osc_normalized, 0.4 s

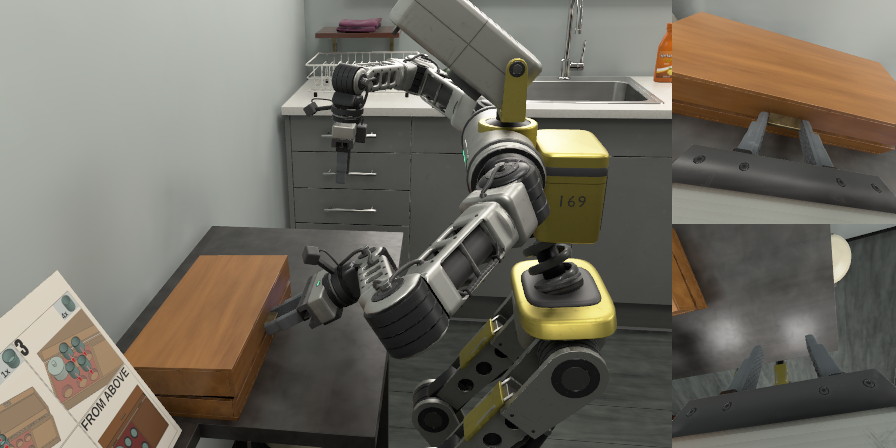R 366 -215 980, 9 0 -100, 0 -100 0, 59. L 437 196 843, 86 -1 -51, 0 -100 1, 44. Base. Camera 178 1212 1452, 13 -91 -38, -99 -13 -3

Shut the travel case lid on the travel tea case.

[0.000, 0.000, 0.000, 0.000, 0.000, 0.000, -0.07, -0.003, -0.001, -0.048, 0.013, -0.026, -0.001, 0.29, 0.000, 0.000, 0.000]
